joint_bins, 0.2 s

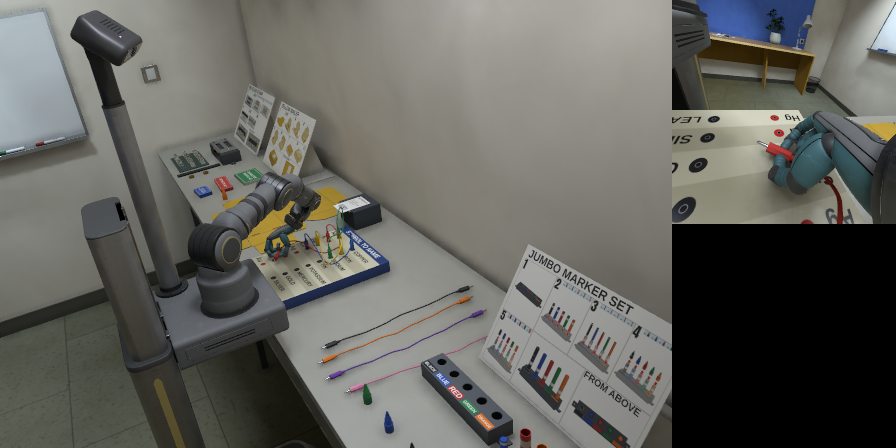R joints -33 77 24 53 9 87 -90, 282 342 49, -32 -45 -84, -82 58 0, 2, tips 14 27 90, 16 47 91, 6 37 54. Torso joints 587. Base. Camera -106 -1302 981, 31 84 -45, 90 -41 -14

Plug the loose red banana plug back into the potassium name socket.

130 105 125 149 125 126 138 0 128 128 128 128 127 128 128 129 127 128 128 128 128
